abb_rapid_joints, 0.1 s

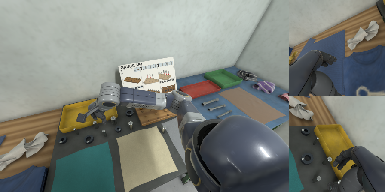R joints 32 71 -73 106 49 -84 43, 497 -54 152, 0 0 -100, 93 36 0, 38, tips 15 20 124, 23 73 125, 6 73 125, -10 40 66, -21 39 60. L joints 92 64 -48 114 66 -101 12, 371 442 222, 0 0 -100, -98 -21 0, 96, tips 15 12 123, 21 -106 124, 4 -106 125, -13 -107 122, -28 -104 102. Torso joints 572. Base. Head -34 41. Camera 102 -46 601, 62 -42 -66, -56 -83 0
T_ROB_R: MoveAbsJ [32.1,70.7,-72.9,105.8,48.7,-84.2,43.5], vmax, fine, tool0;
T_ROB_R: g_MoveTo 37.7;
T_ROB_R: Set_thumb [15.1,20.3,124.1];
T_ROB_R: Set_index [23.4,73.0,125.5];
T_ROB_R: Set_middle [6.3,73.1,125.3];
T_ROB_R: Set_ring [-9.8,40.1,66.0];
T_ROB_R: Set_little [-21.5,39.1,59.6];
T_ROB_L: MoveAbsJ [92.0,64.0,-47.9,113.8,65.9,-100.9,12.4], vmax, fine, tool0;
T_ROB_L: g_MoveTo 96.0;
T_ROB_L: Set_thumb [15.1,12.0,123.1];
T_ROB_L: Set_index [21.1,-105.7,124.2];
T_ROB_L: Set_middle [4.0,-106.2,125.3];
T_ROB_L: Set_ring [-12.5,-106.9,121.5];
T_ROB_L: Set_little [-28.1,-104.4,102.2];
Set_torso [571.8];
Set_base [0.0,0.0,0.0];
Set_head [-34.2,41.4];

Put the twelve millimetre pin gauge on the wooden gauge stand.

T_ROB_R: MoveAbsJ [28.7,70.9,-72.8,101.6,48.6,-82.1,41.5], vmax, fine, tool0;
T_ROB_R: g_MoveTo 29.7;
T_ROB_R: Set_thumb [15.1,24.5,124.1];
T_ROB_R: Set_index [23.4,68.9,125.4];
T_ROB_R: Set_middle [6.3,69.0,125.2];
T_ROB_R: Set_ring [-10.0,40.2,65.5];
T_ROB_R: Set_little [-21.1,39.1,60.0];
Set_base [-0.2,0.2,0.0];
